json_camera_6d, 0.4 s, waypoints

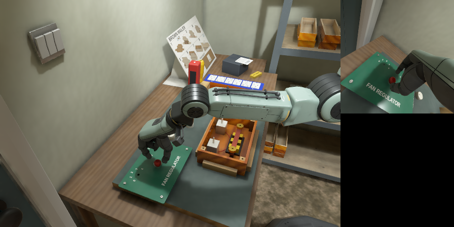R -45 140 759, 6 80 60, -92 -18 34, 21, tips 19 29 149, 20 84 150, 8 53 89, -13 48 79. Base. Camera 649, -6 -80 -60
{"arm": {"position": [-0.045, 0.140, 0.759], "rotation": [-0.379, 0.574, -0.726, -0.923, -0.185, 0.336], "gripper": 0.021, "thumb": [0.019, 0.029, 0.149], "index": [0.020, 0.084, 0.150], "middle": [0.008, 0.053, 0.089], "ring": [-0.013, 0.048, 0.079]}, "base": [0.000, 0.000, 0.000]}

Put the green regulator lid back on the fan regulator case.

{"arm": {"position": [-0.044, 0.154, 0.770], "rotation": [-0.379, 0.573, -0.727, -0.924, -0.187, 0.334], "gripper": 0.021, "thumb": [0.019, 0.028, 0.149], "index": [0.020, 0.084, 0.150], "middle": [0.008, 0.053, 0.089], "ring": [-0.013, 0.049, 0.079]}, "base": [0.000, 0.000, 0.000]}
